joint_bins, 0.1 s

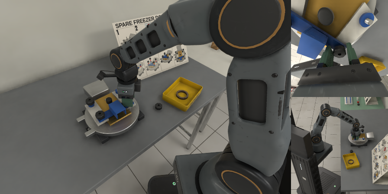R joints 48 17 112 0 51 141, 333 -308 96, 0 -1 -100, -16 -99 0, 39. Torso joints 456. Base. Camera 311 108 529, -8 -70 -71, -100 9 2

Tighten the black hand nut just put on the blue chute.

128 128 128 128 128 84 106 128 128 128 128
